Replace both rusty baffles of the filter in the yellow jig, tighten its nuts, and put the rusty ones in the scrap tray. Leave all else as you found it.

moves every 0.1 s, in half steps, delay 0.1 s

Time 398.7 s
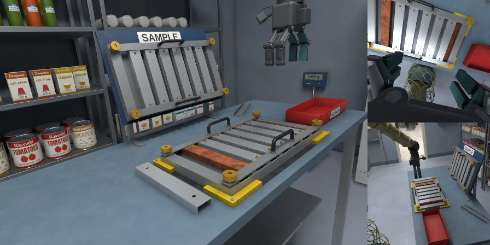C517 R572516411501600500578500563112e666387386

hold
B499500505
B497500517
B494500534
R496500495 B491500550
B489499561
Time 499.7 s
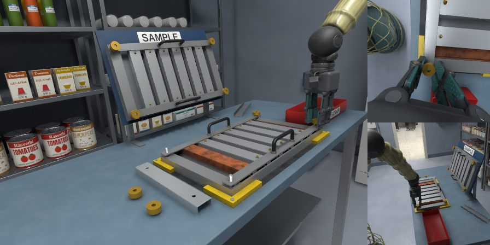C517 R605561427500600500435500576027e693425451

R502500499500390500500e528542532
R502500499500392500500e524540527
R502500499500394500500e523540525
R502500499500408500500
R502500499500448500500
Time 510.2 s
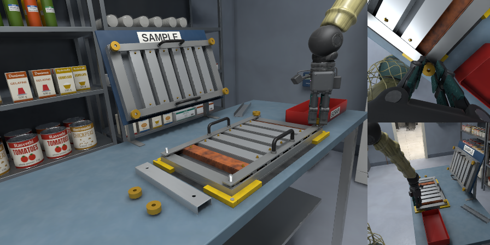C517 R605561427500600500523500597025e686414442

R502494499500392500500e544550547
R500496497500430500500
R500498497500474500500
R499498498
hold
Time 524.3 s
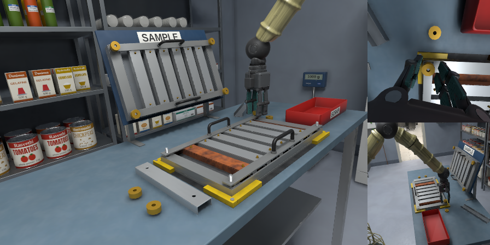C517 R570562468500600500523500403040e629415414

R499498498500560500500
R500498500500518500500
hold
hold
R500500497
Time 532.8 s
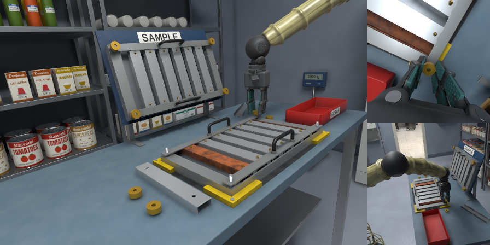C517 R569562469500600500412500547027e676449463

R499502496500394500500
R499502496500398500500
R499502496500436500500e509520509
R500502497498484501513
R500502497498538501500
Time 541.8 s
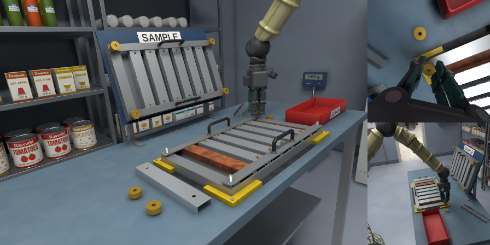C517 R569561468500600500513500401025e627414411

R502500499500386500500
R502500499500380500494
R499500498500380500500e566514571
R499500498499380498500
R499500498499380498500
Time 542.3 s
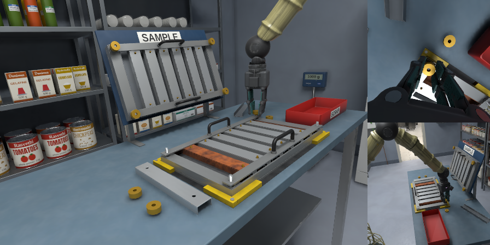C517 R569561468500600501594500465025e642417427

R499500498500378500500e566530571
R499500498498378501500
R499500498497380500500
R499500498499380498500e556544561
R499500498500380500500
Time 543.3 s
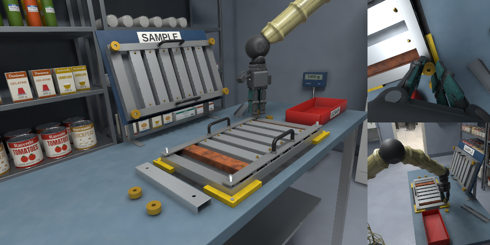C517 R569561469500600500472500596025e669437456

R500502497500388500500
R500502497500390500500
R500502497500390500500e522540524
R500502497500392500500
R500502497500394500500e524550527
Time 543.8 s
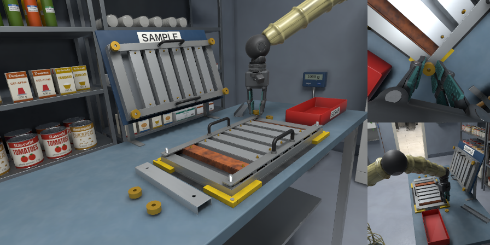C517 R569561469500600500403500526025e676447462

R500502497500404500500
R500502497500444500500
R500502497500494500515
R500502497500548500500e495494496
R499500498497586500500
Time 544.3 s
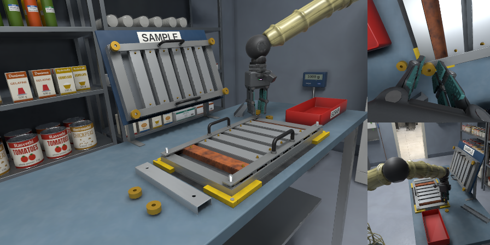C517 R570561468500600500400500497041e678452465

R499498498497604500500e485474486
R499498498500610500500
R500498497500610500500e482466481
R500498497500610500500
R499498498500610500500e478464476
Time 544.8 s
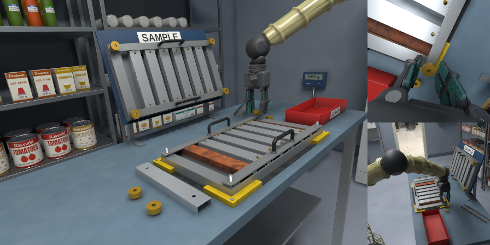C517 R570561468500600500443500582040e673443460

R499498498500610500500
R500498500500610500500e472462471
R500498500500612500500
R502500499500614500500e464460464
R499498498498618501500
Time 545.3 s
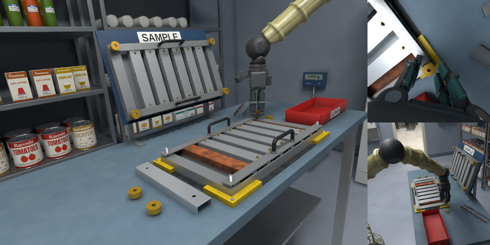C517 R570561468500600500543500591040e665433452

R499498498498620501500
R499498498500620500500e449458450
R499498498499620498500
R502498499499620498500
R500498500500620500500e444466439
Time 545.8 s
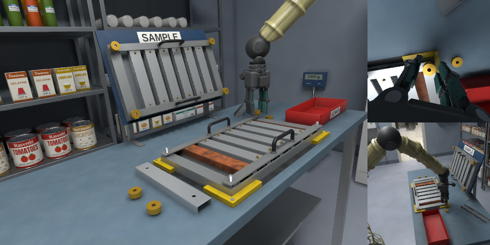C517 R570561468500600500600500501040e652421438

R499498498500620500500
R502500499500620500500e442474440
R500498500500620500500
R500500500500620500500
R499500498500620500500e440490434
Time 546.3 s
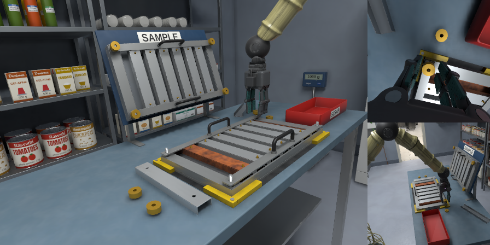C517 R570561468500600500545500410040e636415421

R499498498500606500500
R502498499500560500500
R500500500500520500500
hold
R500500500
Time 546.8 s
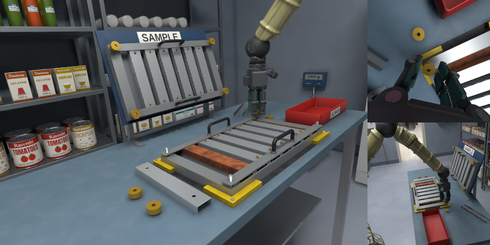C517 R569561468500600500496500400040e629415413

R500498497500498500481
R500498497500496500500
R500500500500482500500
R500500500500442500500
R500500500500404500500e551504554
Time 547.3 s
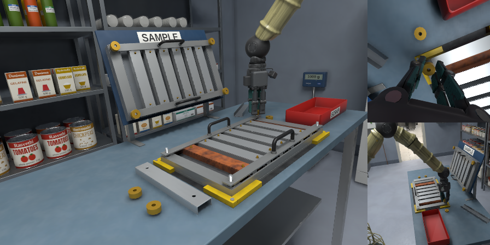C517 R569561468500600500515500401026e632415416

R500500500500386500494
R500500500500384500500e562516566
R499500498500384500500
R500500497500384500500e564524565
R500500497500382500500
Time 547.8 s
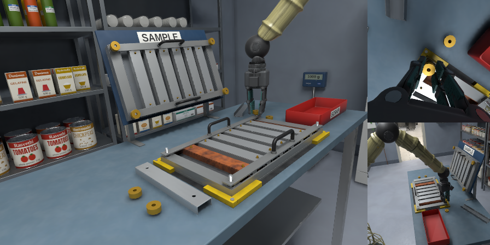C517 R569561468500600500594500466026e647419432

R500500500500382500500
R500500500500384500500e556538561
R499500498500384500500
R499500498500384500500e551544554
R500500497500384500500
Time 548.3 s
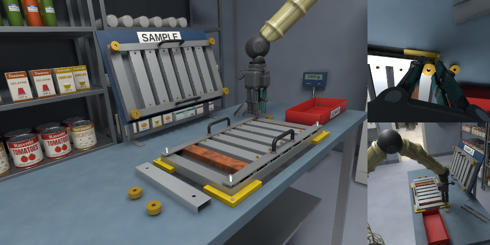C517 R569561468500600500573500568026e662429448

R500498497500382500500
R499496498500384500500e541544540
R499494498500386500500
R499492498500398500500e534538530
R500494497500440500500
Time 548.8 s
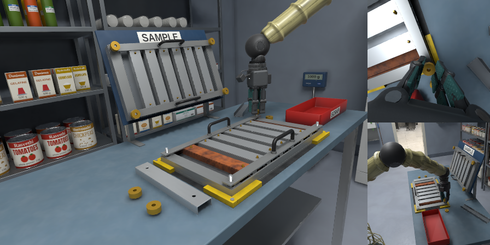C517 R569560468500600500478500597026e672440458

R500498497500480500500
hold
hold
R500494500
R500490500
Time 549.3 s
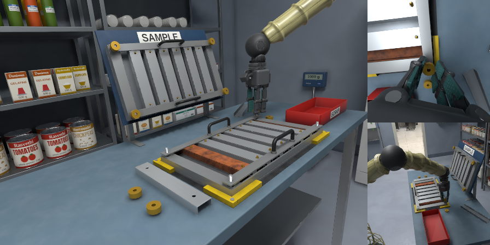C517 R569560468500600500469500595026e673441458

R500484497
R500478497
R502474503500506500500
R507476513500514500500
R515488531500534500500
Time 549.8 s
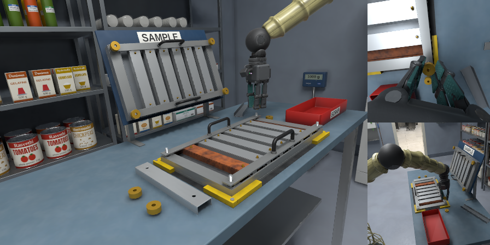C517 R570554470500600500474500597026e675438457

R525500551500556500500e513496501
R535516573500580500500e514500502
R543528587500594500500e510502503
R542534583500590500500e501502502
R536536570502576499500e494506502
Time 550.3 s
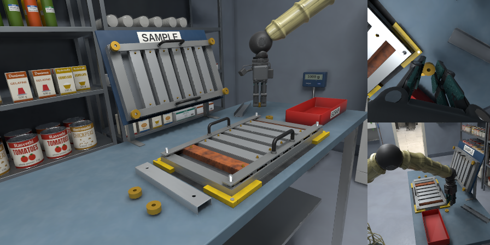C517 R579559489500600499543501590026e677438458

R522538548502554499500
R513540528503532500500
R505536511503514500500
R503530500500504500500
R500522497
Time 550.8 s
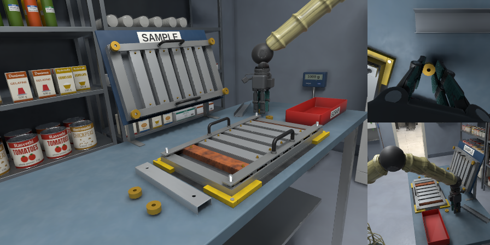C517 R583569496500600500567500574026e674442459

R500514497
R499504498
hold
hold
R500500500500500500514
hold
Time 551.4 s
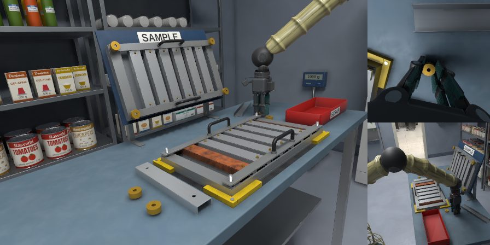C517 R583571496500600500567500575026e673443459

hold
hold
R499494498
R499488498
R496476495501498502500
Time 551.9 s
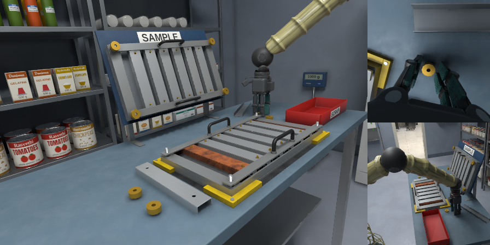C517 R583571496500600500567500574040e673442459

R493462490501496502500e514484495
R484450477503488500500e509478491
R469448461504476502500e499474486
R451452442507464503488e486472481
R436458425508452504500e475476479
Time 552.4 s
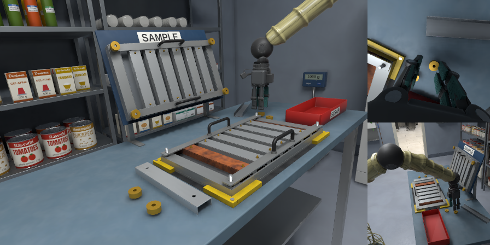C517 R578560490498600502556500583039e674436456

R426464415510446503500e465478479
R424472412510444503500
R423478410511444502500
R422482408511444502500e449486473
R420482410511444502500e449490473
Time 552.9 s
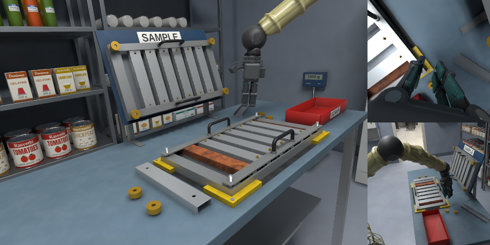C517 R558552468493599509509491599028e662430449

R423482410513442501500e445490471
R423482410514444499500e441488466
R423482410514444499500e440490464
R426486415514448499500e442494463
R436488425513454498500e448496466
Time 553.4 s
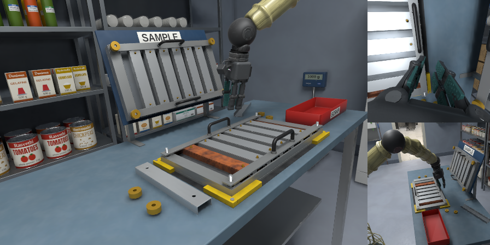C517 R537548444487598516458479588028e646428439

R451490442509464499500
R466494460507474500500
R482498478504486499500
hold
hold
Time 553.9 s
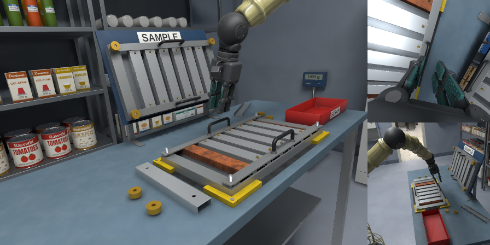C517 R527546432484597520437474574028e638427434

hold
R500498500
hold
R499504498
R500512500
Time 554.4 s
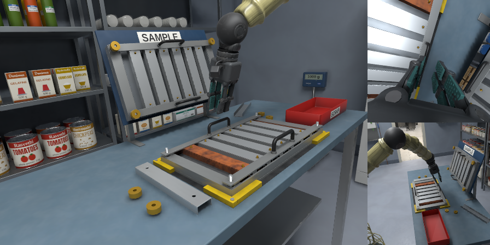C517 R527546432484597520438474574028e638427435

R500522500
R500528500
R500532500
R502534499e490516507
R502530499
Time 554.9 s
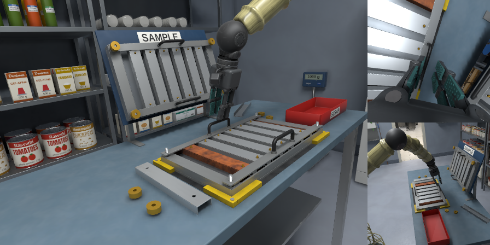C517 R527553432484597520438474574028e636430435

R500524500
R499516498
R500510497
hold
hold
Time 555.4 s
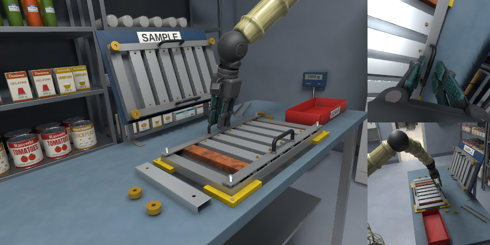C517 R527558432484597520438474574028e634432435

R500500500500500500472
hold
hold
hold
hold
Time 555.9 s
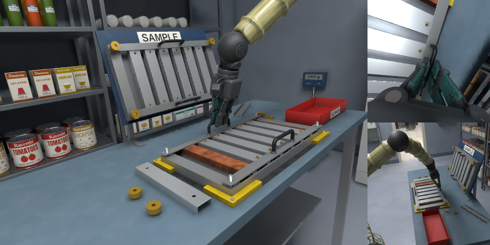C517 R527558432484597520438474574009e634432435

hold
R500494500
R500484500
R499470498
R499458498
R493450497
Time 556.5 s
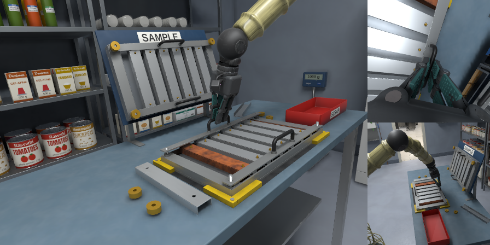C517 R527553432484597520437474574009e636430435

R484452494e508490497
R461468491
R437488488
R411508483
R394520480e416552469
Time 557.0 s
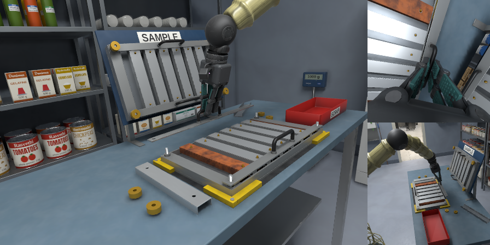C517 R514548430484597519437475574009e628433431

R388526477e411564465
R387528480
R398530482
R414530483
R442534488
